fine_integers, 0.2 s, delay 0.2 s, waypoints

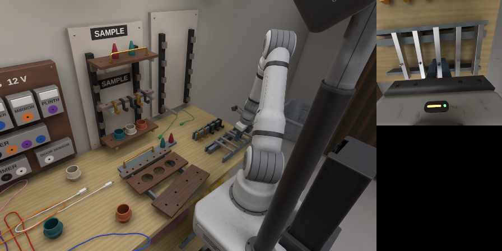R 366 -332 55, 17 1 -99, 9 -100 0, 11. Base. Camera -169 586 793, 59 -59 -55, -67 -74 8
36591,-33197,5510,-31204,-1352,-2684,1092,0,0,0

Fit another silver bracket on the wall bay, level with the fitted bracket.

40037,-33725,9302,-31206,-1363,-2701,0,35,0,-2
